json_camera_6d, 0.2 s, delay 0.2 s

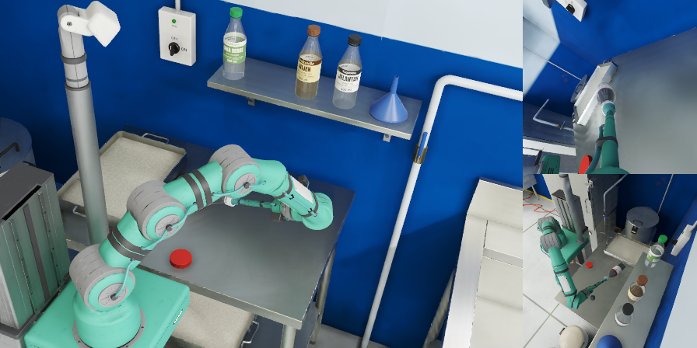R -88 84 1908, -80 -7 60, 56 27 78, 0. Camera 1365, 6 -77 -64
{"arm": {"position": [-0.088, 0.084, 1.908], "rotation": [0.214, -0.962, 0.173, 0.564, 0.266, 0.782], "gripper": 0.000}}

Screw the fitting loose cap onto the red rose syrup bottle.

{"arm": {"position": [-0.066, 0.056, 1.869], "rotation": [0.102, -0.957, 0.271, 0.679, 0.266, 0.684], "gripper": 0.000}}
